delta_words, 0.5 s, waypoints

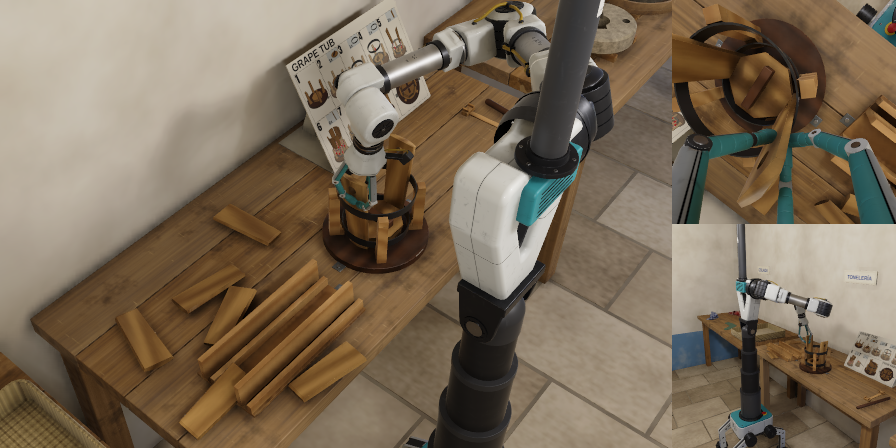R 46 1276 1336, -7 97 23, -55 15 -82, 6, tips 0 -15 199, 5 4 197, -5 5 197. Base. Camera 1459, 0 71 70, 100 0 0

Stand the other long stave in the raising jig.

R down 5 tipaway 0 open 1t500499500i501500500m499500500 B500500500
